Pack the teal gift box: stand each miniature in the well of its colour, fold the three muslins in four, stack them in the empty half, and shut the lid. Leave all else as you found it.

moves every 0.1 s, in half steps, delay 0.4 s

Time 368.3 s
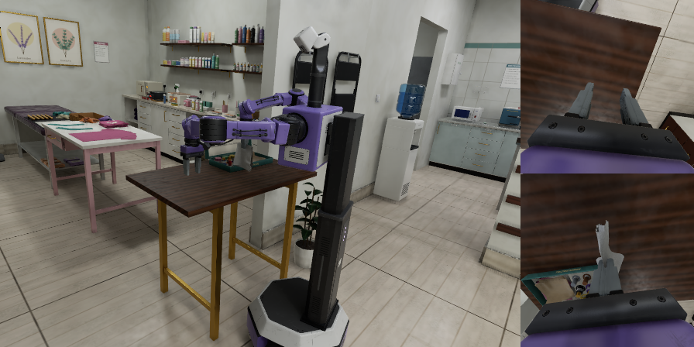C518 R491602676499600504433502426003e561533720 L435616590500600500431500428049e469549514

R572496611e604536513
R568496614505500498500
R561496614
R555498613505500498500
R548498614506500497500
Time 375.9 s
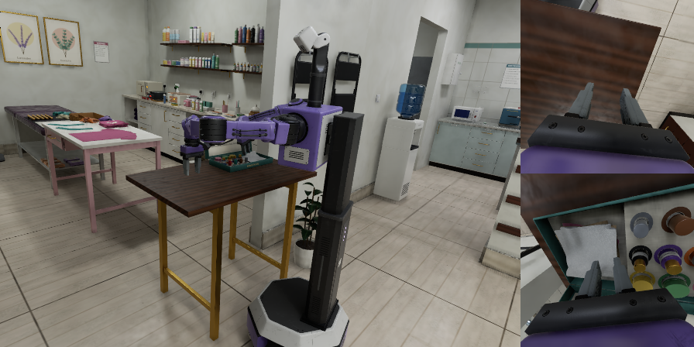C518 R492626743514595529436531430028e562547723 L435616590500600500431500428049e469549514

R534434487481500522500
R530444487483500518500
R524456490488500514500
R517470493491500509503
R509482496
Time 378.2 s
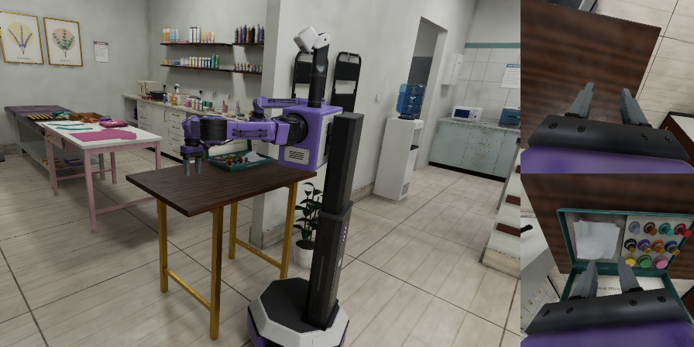C518 R500599742487598515452507413043e591542728 L435616590500600500431500428049e469549514

R479460527518454501500
R478460529518454501500
R476462528520454501500
R475466530521454500505
R472472531521456500500
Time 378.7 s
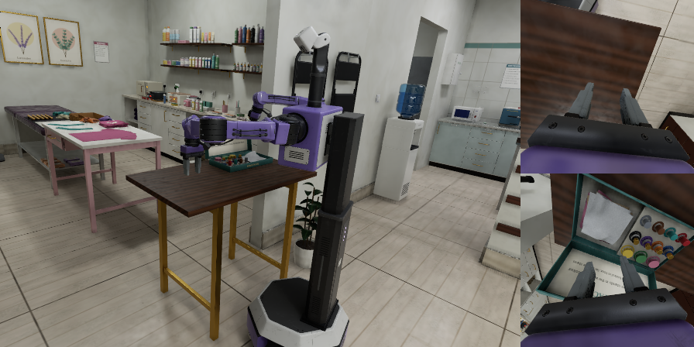C518 R496590748480595523482519403047e591541728 L435616590500600500431500428049e469549514

R470476531519460499500
R467482537518462496500
R466486538519464494504
R462492541519466494500
R459496542521466495500
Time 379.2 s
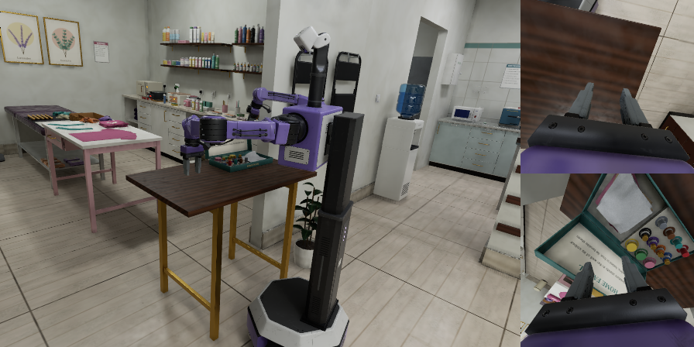C518 R491583754471592527514532406052e590540728 L435616590500600500431500428049e469549514

R457498543521466495500e461506497
R457500543521466495504e461510497
R457500543519466494500
R459502542519466494500
R463502539518470496500
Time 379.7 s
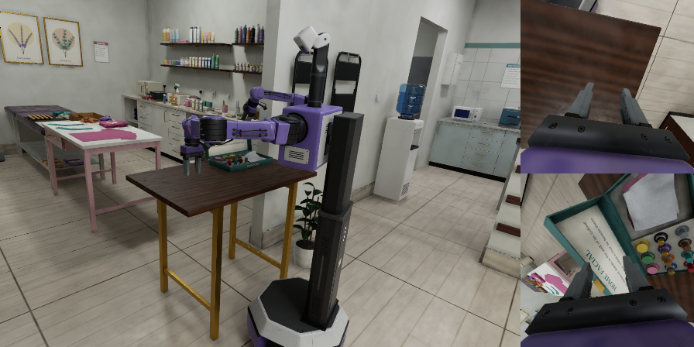C518 R483581762467589532538543418056e584539728 L435616590500600500431500428049e469549514

R469500533515474497500
R475500525513480498500
R482500517508486498503
hold
hold
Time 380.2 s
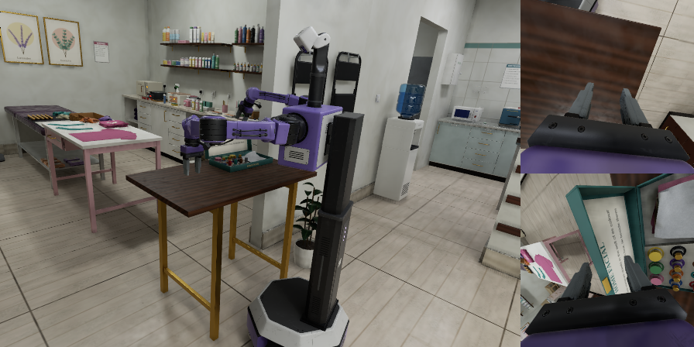C518 R475581771463586535557551436060e576541727 L435616590500600500431500428049e469549514

hold
hold
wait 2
R498506504
R494514506
R490526510
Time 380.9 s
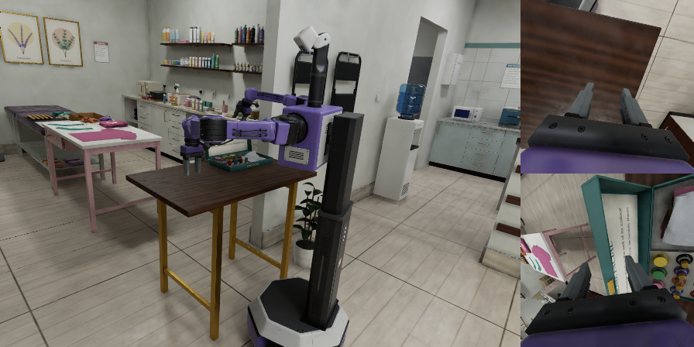C518 R472581773461585536563553443063e572541726 L435616590500600500431500428049e469549514

R484534512
R484542514
R483544516
R484544517
R485542515
R495534504502500501500e493520501
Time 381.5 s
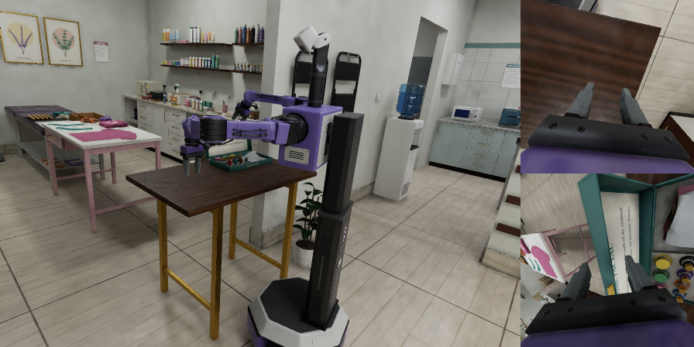C518 R470585775461585536563553442063e570542725 L435616590500600500431500428049e469549514

R507526495
R518514483
R526502477
R529498472
R530496473500500500500
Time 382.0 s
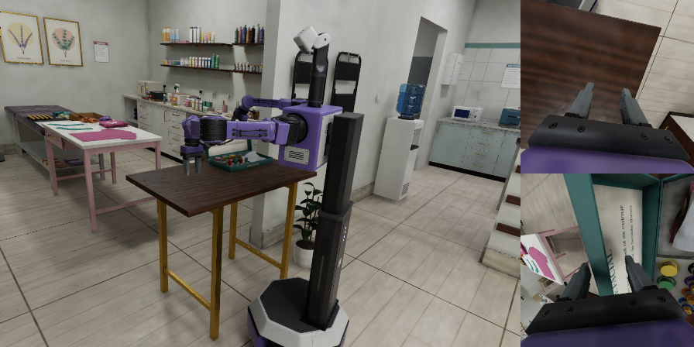C518 R467594778461585536563553443063e565545724 L435616590500600500431500428049e469549514

R529498475
R529496475
R529496475500500500500
R530496473
R530496473
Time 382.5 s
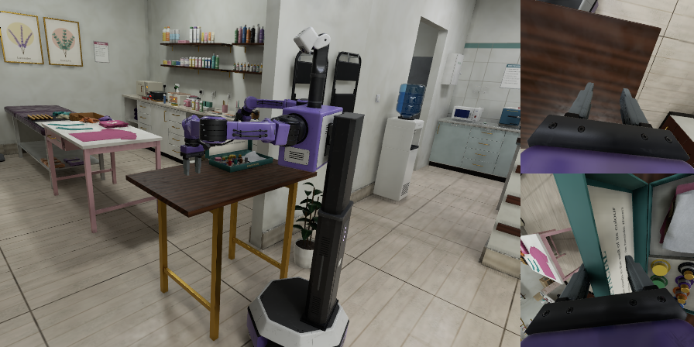C518 R472594773461584537562554443063e573546727 L435616590500600500431500428049e469549514

R529496472
R529498472501498503500
R529500470
R532502470503500504500
R531504471
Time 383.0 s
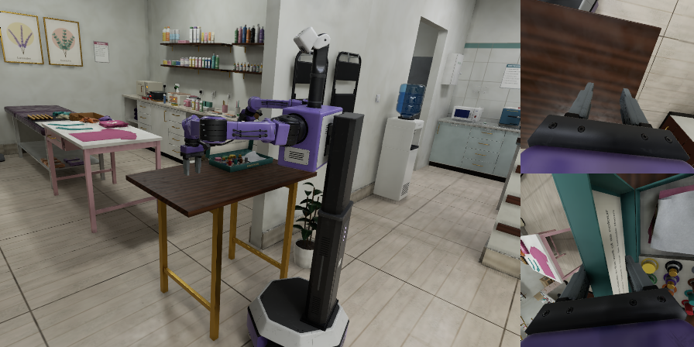C518 R478593768460584537562554443063e581545728 L435616590500600500431500428049e469549514

R528504474
R522504480502500501500
R514502487
hold
hold
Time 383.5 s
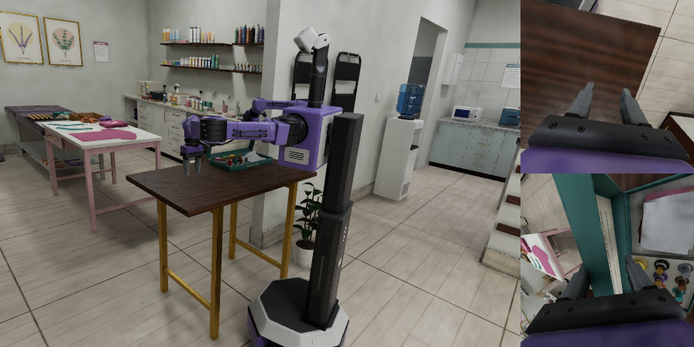C518 R485593762459583538561556444063e590545729 L435616590500600500431500428049e469549514

hold
R506502497
R512504490502500501500
R522508480
R529512470503500504500
R536516467503500504500
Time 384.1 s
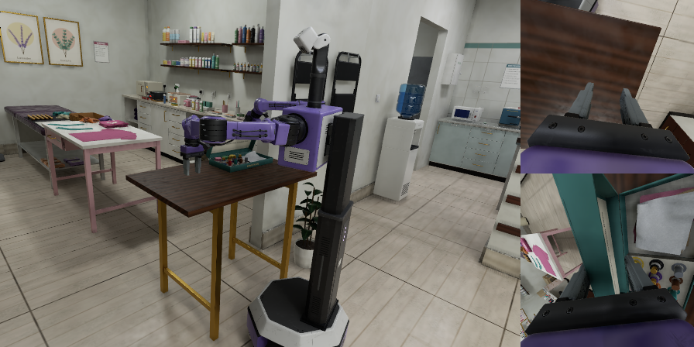C518 R487594759458582538561557444063e593546729 L435616590500600500431500428049e469549514

R537518465503500504500
R537522465503500504500
R536526467504500505500
R535532469504500505500
R531534471504500505500
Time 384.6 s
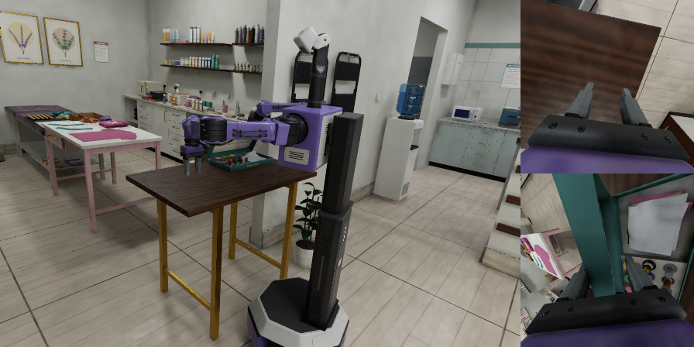C518 R492596755457581540560559445063e599547728 L435616590500600500431500428049e469549514

R528538474504500505500
R527542476504500505500
R524546477504500505500
R523546478504500505500
R521548482506500506500
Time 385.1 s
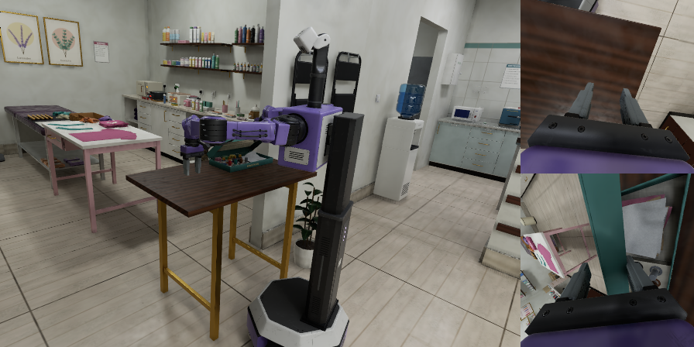C518 R499602748454578542558562447063e607550727 L435616590500600500431500428049e469549514

R518548483506500506500
R517550484506498506500
R515548485503498506500
R512546490504500505500
R509542491504500505500
